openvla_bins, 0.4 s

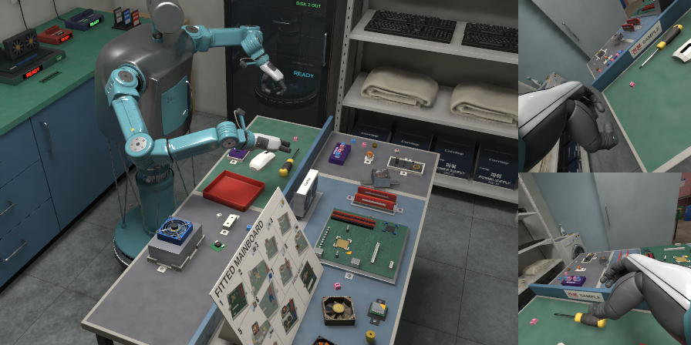R 65 -96 1842, 35 5 94, 90 26 -35, 45, tips 15 17 124, 21 77 125, 4 77 125. L 60 -321 2209, -1 81 58, -92 -23 31, 13, tips 17 -27 106, 17 -67 108, 6 -44 74. Base. Camera 1987, 1 -82 -58

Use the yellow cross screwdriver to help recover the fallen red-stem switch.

130 173 166 134 130 125 121 128 128 128 128 128 128 128 128 128 128 128 128 128 128 128 34 128 128 128 128 128 128 128 128 128 128 128 128
